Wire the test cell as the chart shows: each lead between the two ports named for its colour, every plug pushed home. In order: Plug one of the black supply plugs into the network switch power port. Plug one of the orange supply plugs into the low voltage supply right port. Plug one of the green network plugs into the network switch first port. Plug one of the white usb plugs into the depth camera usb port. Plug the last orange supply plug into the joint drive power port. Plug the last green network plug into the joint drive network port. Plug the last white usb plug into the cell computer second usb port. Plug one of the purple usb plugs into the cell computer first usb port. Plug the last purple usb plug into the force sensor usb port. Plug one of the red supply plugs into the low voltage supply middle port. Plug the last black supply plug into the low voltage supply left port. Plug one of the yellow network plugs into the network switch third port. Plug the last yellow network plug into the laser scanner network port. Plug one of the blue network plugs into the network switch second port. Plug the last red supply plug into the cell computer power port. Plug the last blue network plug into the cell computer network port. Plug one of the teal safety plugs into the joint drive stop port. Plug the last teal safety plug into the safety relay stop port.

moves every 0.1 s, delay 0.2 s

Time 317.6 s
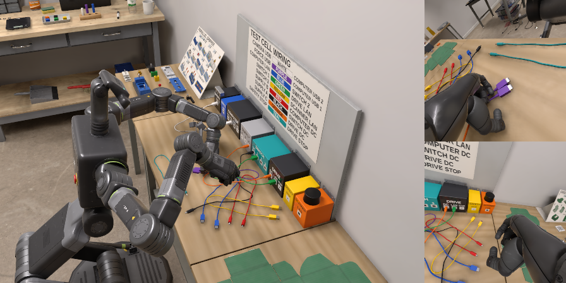C536 R512730518505597526599500483008t518530607i518564608m507543574r490541566l478539560e460713441 L493791602490599502518500598019t516477607i517430607m506457574r490460566l478461560e442739667

L496499489i499496502
L497496493t501497500i500501502
L499489499t501498499i500500501
L501482504t501494498i501505498m500500498r500500498l501500498
L503474505t500500499i500501499m500499500r499500500l501500500e501485500
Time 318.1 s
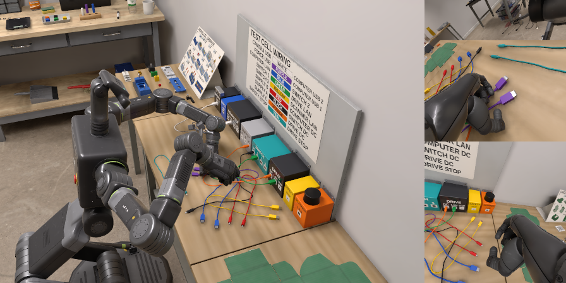C536 R512730518505597526599500483008t518530607i518564608m507543574r490541566l478539560e460713441 L492790598490599502518500598017t517476607i517431608m506457574r490460566l478461560e443739666

L503470503t500496499i501505499m500500499r500500499l500500499e503483498
L503473500t500501501i500500501m500500501r500500501l500500501e503485497
L502480500t500499500i500502500
L501488500t500501501i499498501
hold
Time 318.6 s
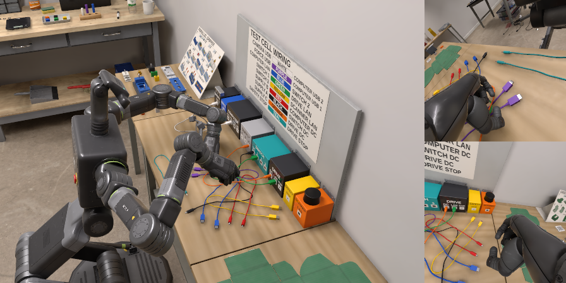C536 R512730518505597526599500483008t518530607i518564608m507543574r490541566l478539560e460712441 L494779599490599502519500598012t517473606i518435607m506457573r490460565l479461559e444732666

hold
hold
L498499500500496501500t500503500i500498500
L497499499500492502500
L497499499500486503500t500502500i500498500
L496499498500482504500
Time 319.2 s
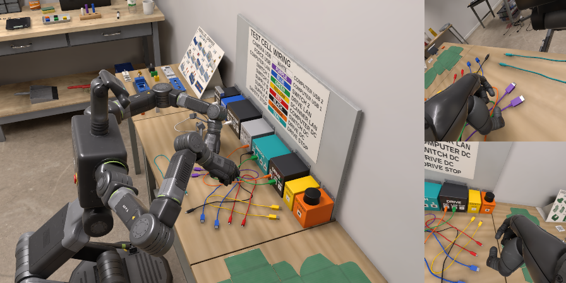C536 R512730518505597526599500483008t518530607i518564608m507543574r490541566l478539560e460712441 L494777598489599501515500599015t517474606i517432608m506457574r490460566l479461560e444732666

L495499498500479504500
L495498497500479505500e490494511
L495498497499479505500e490493511
L496498497499479504500
L495499498498479504500
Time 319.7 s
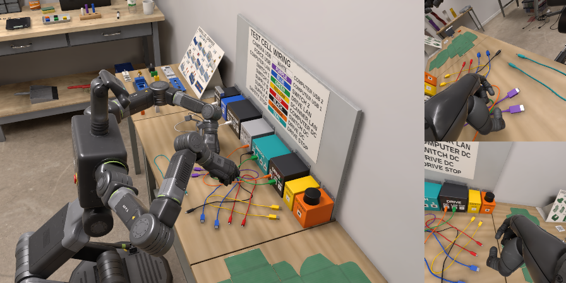C536 R512730519505597526599500483008t518530607i518564608m507543574r490541566l478539560e460712441 L492776597482598497484500599017t517476606i517431608m506457574r490460566l479461560e439730671

L495498498498479504500
L495498498497479504500
L495498498497480504500
L495499499498484503500e491492507
L497499499499488502500
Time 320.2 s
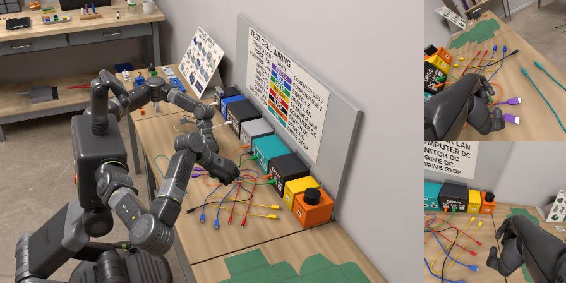C536 R512730518505597526599500483008t518530607i518564608m507543574r490541566l478539560e460713441 L490776595477596486450500587017t517476606i517431608m506457574r490460566l479461560e433728677

L498498499
L498499500499498500500
hold
L499499501
L499499500500500500500
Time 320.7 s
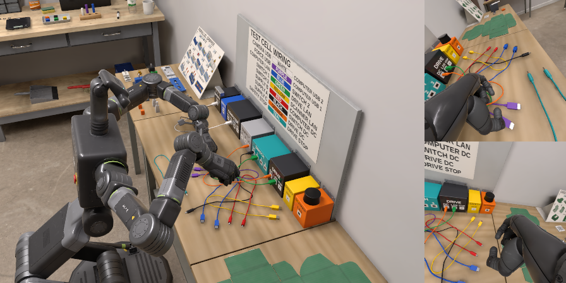C536 R512730518505597526599500483008t518530607i518564608m507543574r490541566l478539560e460712441 L489776594477596482438500579017t517476606i517431608m506457574r490460566l479461560e432726678

L499499500
hold
L498501500
L496506498
L492513496
L489520494500499500500
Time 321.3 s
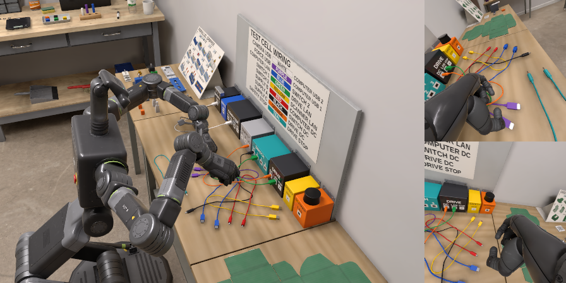C536 R512730518505597526599500483008t518530607i518564608m507543574r490541566l478539560e460712441 L489777594477595482438500579017t517476606i517431608m506457574r490460566l479461560e432727678

L488523493
L489522494
L492517496e501504500
L495514498
L497510499
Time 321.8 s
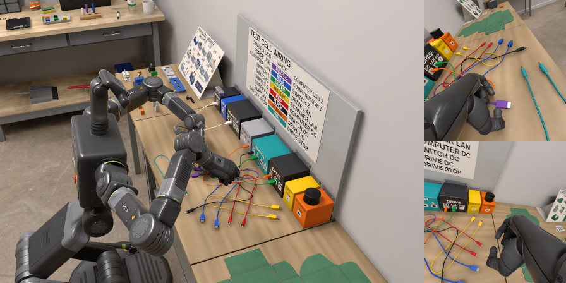C536 R512730518505597526599500483008t518530607i518564608m507543574r490541566l478539560e460713441 L484787591477595481437500578017t517476606i517431608m506457574r490460566l479461560e432731678

L497507499
L498504499
hold
L499500501
hold
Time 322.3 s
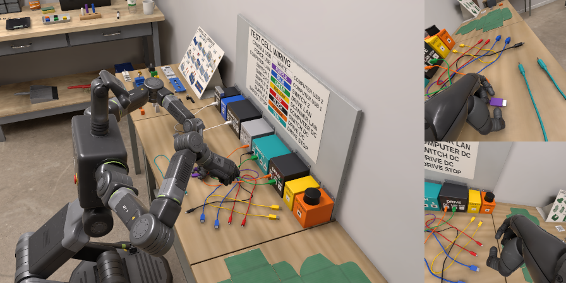C536 R512730518505597526599500483008t518530607i518564608m507543574r490541566l478539560e460713441 L484791590477595481437500578017t517476606i517431608m506457574r490460566l479461560e432732678

Lt500495500i500505500
hold
Li500505500
Li500505500
Lt500499500i500505500
Lt500498500i500505500
